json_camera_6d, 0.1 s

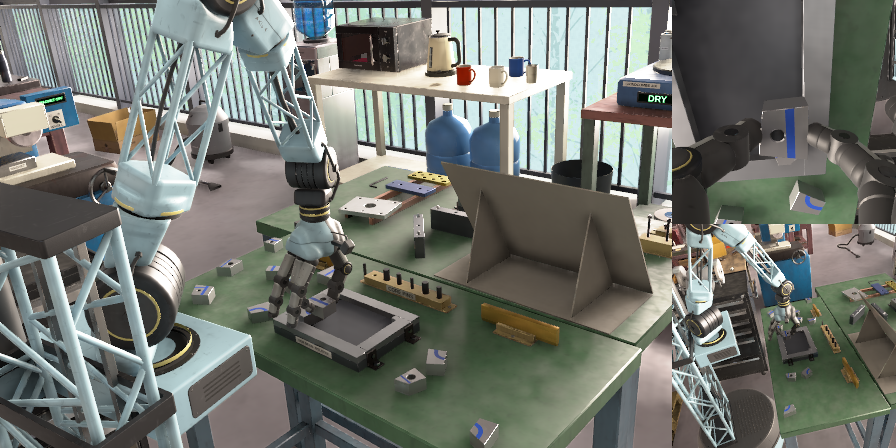R -31 151 1417, 6 93 36, -77 27 -58, 36, tips 0 -30 176, 30 95 176, 0 29 178, -30 97 176. Camera 767, -9 -92 -38
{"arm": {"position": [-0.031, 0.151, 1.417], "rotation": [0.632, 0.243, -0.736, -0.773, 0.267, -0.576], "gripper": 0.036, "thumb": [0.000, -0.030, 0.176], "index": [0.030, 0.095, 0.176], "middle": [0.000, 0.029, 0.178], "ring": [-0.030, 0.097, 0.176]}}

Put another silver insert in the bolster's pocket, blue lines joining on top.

{"arm": {"position": [-0.029, 0.165, 1.422], "rotation": [0.638, 0.236, -0.733, -0.768, 0.262, -0.585], "gripper": 0.021, "thumb": [0.000, -0.005, 0.167], "index": [0.030, 0.095, 0.176], "middle": [0.000, -0.007, 0.163], "ring": [-0.030, 0.097, 0.176]}}
